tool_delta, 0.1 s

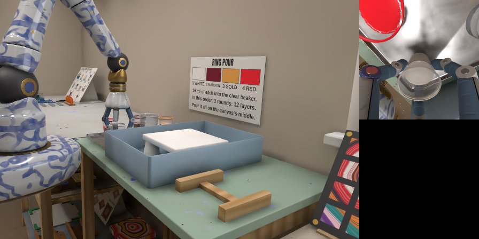R -219 240 993, -1 100 0, 90 1 -44, 46, tips 0 -31 146, 27 16 146, -26 15 146. Base. Camera 290, 1 18 98, 100 -4 0

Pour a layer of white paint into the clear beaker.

R500500496500500500485t500508497i489493496m509494496 B500500500
